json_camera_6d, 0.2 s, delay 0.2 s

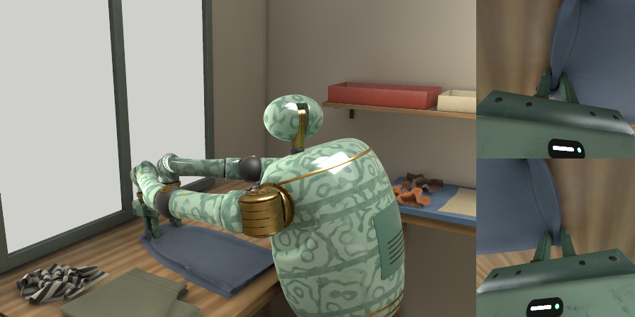R -222 231 1801, 9 98 18, -83 -3 56, 20. L -286 257 1705, 10 98 18, 83 1 -56, 19. Base. Camera 685, -1 -97 -25
{"right": {"position": [-0.222, 0.231, 1.801], "rotation": [-0.549, 0.203, -0.811, -0.831, -0.025, 0.556], "gripper": 0.020}, "left": {"position": [-0.286, 0.257, 1.705], "rotation": [0.550, -0.206, 0.810, 0.829, 0.013, -0.559], "gripper": 0.019}, "base": [0.000, 0.000, 0.000]}

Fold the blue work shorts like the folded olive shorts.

{"right": {"position": [-0.219, 0.235, 1.800], "rotation": [-0.548, 0.206, -0.811, -0.832, -0.039, 0.553], "gripper": 0.005}, "left": {"position": [-0.283, 0.260, 1.703], "rotation": [0.550, -0.209, 0.809, 0.830, 0.027, -0.557], "gripper": 0.007}, "base": [0.000, 0.000, 0.000]}
